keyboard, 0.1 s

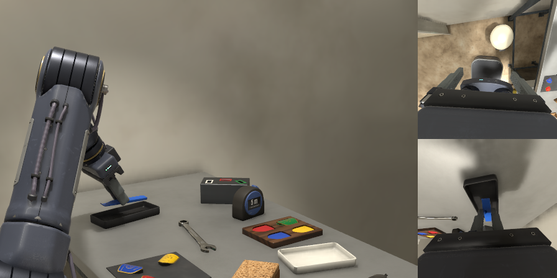R -202 412 1339, 39 85 35, -60 -6 80, 17. L -588 210 1074, 0 100 0, 95 0 30, 110. Base. Camera 464, 0 21 98, 100 2 0

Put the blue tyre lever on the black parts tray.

R> f2 s1 k1 q1 l1 x16
